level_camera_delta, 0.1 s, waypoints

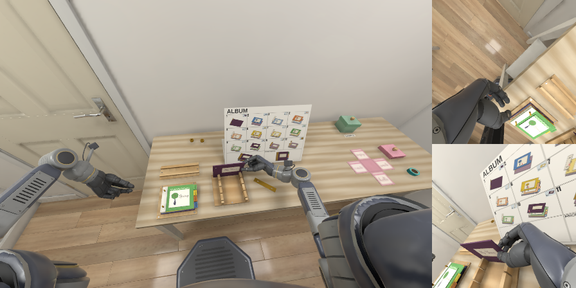R 129 597 347, -93 35 -13, -13 3 99, 0, tips 15 39 125, 24 54 126, 6 55 125, -10 40 66, -21 39 59. L -356 576 242, 87 48 -5, 48 -87 4, 12, tips 15 -33 124, 23 -61 125, 6 -60 125, -10 -40 66, -21 -39 60. Base. Camera 675, 0 77 64, 100 0 0

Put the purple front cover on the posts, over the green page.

R499480500500500500501t502516494i499494497m500493496r500500495l501501496 L500500500499500500501t499499500i500501500m500500501r500500499l501500499 B500500500
